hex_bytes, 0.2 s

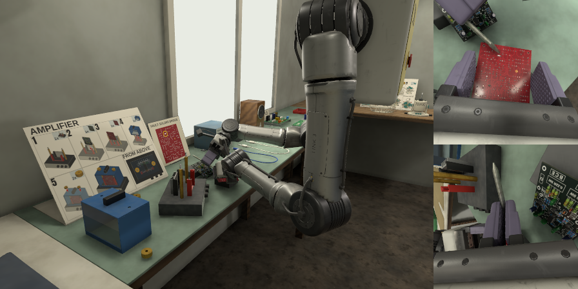R -38 387 1046, -54 56 -63, -15 67 72, 5. L 36 412 991, -15 52 84, 99 0 17, 75. Base. Camera 1209, 0 29 96, 100 0 0

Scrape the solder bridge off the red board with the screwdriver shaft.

7ED7DC819800800800FF28008008008008008004EE800800800
